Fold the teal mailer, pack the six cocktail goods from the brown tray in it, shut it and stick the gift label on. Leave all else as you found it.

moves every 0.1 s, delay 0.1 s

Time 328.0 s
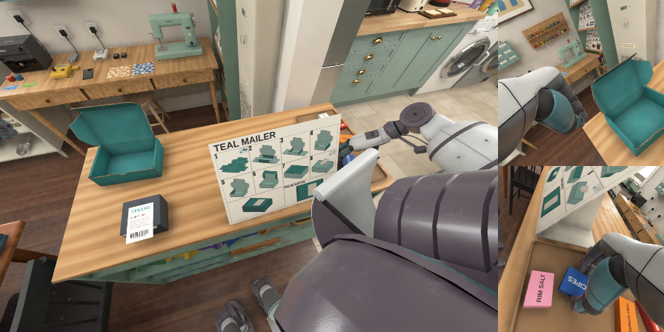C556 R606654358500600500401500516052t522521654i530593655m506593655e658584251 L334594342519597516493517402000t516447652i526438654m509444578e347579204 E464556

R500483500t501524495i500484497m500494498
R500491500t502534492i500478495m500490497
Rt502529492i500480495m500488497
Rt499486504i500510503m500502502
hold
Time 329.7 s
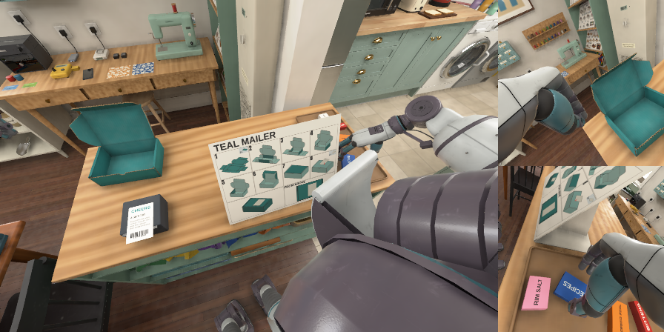C556 R606649358500600500401500516071t521513653i530603655m506603655e659582251 L334594342519597516493517402000t516447652i526438654m509444578e347579204 E464556

hold
hold
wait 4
R501504499500502501500
R503509499501505502500e500499493
R503512499501505503500e502494495
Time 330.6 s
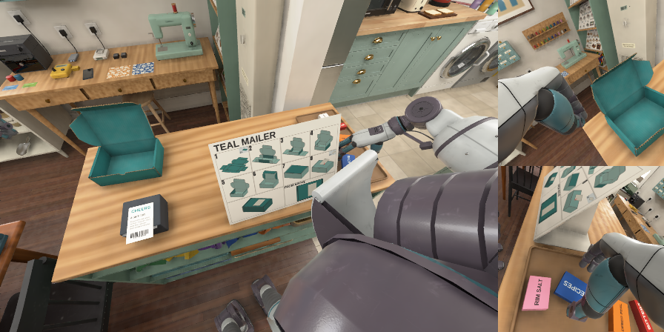C556 R606650358499600500402499518081t521508653i530609655m506609655e659582250 L334594342519597516493517402000t516447652i526438654m509444578e347579204 E464556

R502511499e503491501
R501510500
R500508500
R499504501
R500502500
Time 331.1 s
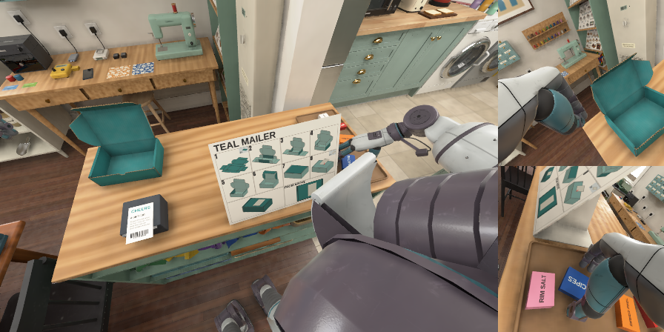C556 R607655358497600501402497522081t521508653i530609655m506609655e660580249 L334594342519597516493517402000t516447652i526438654m509444579e347579204 E464556

hold
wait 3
R500501500
R500502500
R500502500t500501500m500499500
Rt500505500i500497500m500496500
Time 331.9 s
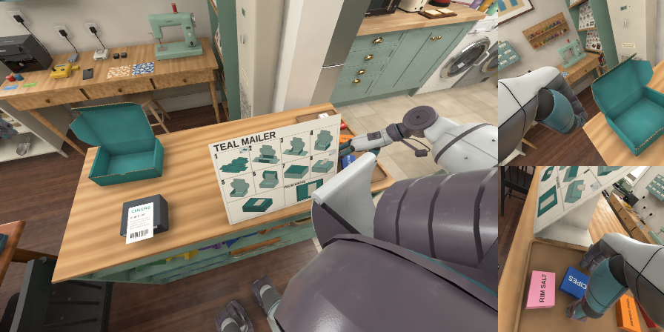C556 R607655358497600501402497522081t521507653i530609655m506609655e660580249 L334594342519597516493517402000t516447652i526438654m509444578e347579204 E464556

R500502500t500508500i500493500m500492500
Rt500511500i500490500m500490500
Rt500512500i500489500m500489500
Rt500511500i500489500m500489500
Rt500511500i500495500m500494500
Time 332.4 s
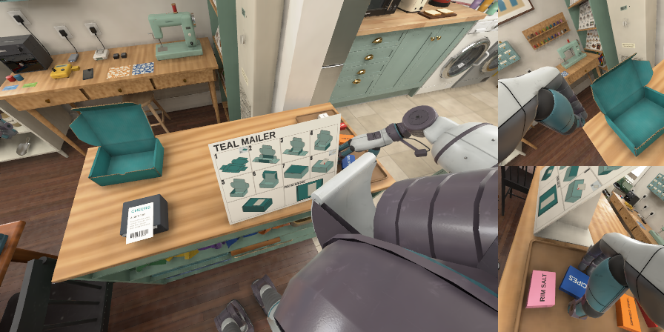C556 R607655358498600501402498522065t521514653i530599655m506598655e660579250 L334594342519597516493517402000t516447652i526438654m509444578e347579204 E464556

Rt500510500i500495500m500495500
Rt501502499m500498499
Rt501508499i500492499m500496499
Rt501515498i500489498m500494498
Rt501518498i500489498
Rt502521497i500488498m500493499
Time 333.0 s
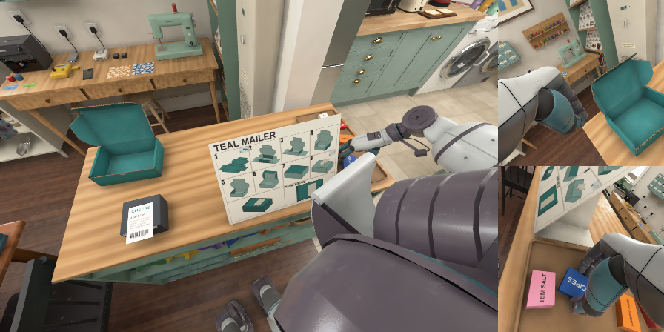C556 R607655358498600501402498522051t521519653i530590655m506590654e660580250 L334594342519597516493517402000t516447652i526438654m509444578e347579204 E464556

Ri500488498m500493499
Ri500487498
Rm500493498
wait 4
R500497500t501519497i500489497
R500494500
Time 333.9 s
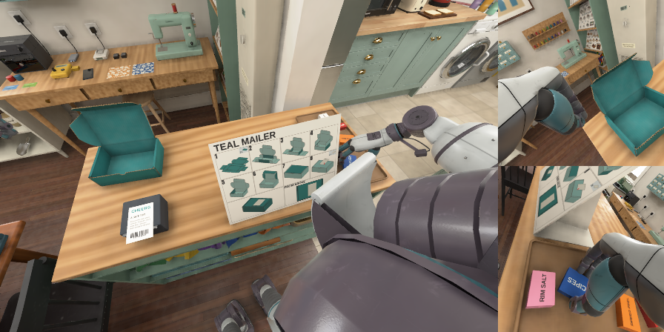C556 R607655358498600501402497522050t521519653i530589655m506589655e660580250 L334594342519597516493517402000t516447652i526438654m509444578e347579204 E464556

R500491500
R500489500t502520497i499488498
R500484500
R500482500
R500488500
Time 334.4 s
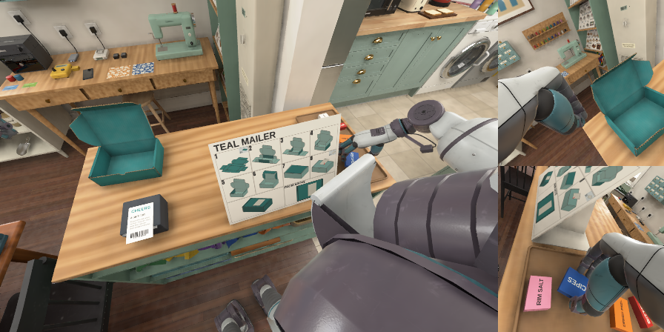C556 R607649358497600501402497522050t521520653i529590655m506589655e660578249 L334593342519597516493517402000t516447652i526438654m509444578e347579204 E464556

hold
hold
hold
R499481503e501497501
R496462506e502494504
R491452514e504489514
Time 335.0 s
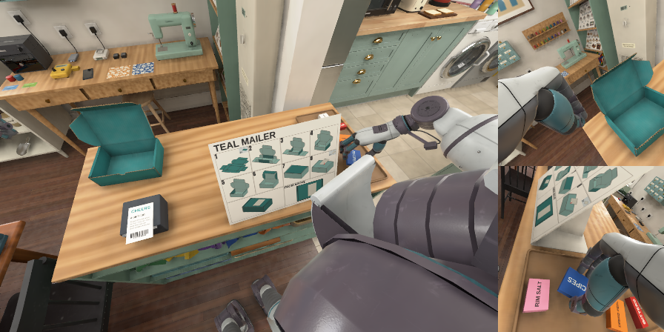C556 R607644358497600501402497522050t521520653i529590655m505589655e661576249 L334594342519597516493517402000t516447652i526438654m509444579e347579204 E464556

R486454522e504487525
R481460531499503500500e503487534
R478468539499507500500e501489539
R474475544500509500500e499489543
R471481544500509500500t500520497e497489544
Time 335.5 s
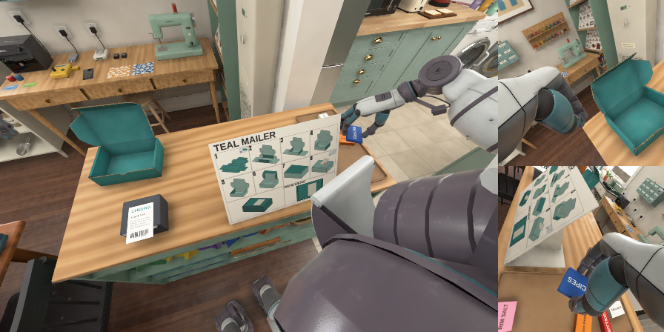C556 R599622371497600501404497526050t521520653i529590655m505589655e663570263 L334594342519597516493517402000t516447652i526438654m509444578e347579204 E464556

R464486539500509500500e496487542
R457489533501510500500e495486538
R450491523501510499500e495487533
R446494513501510499500
R444494505501510500500t501519497
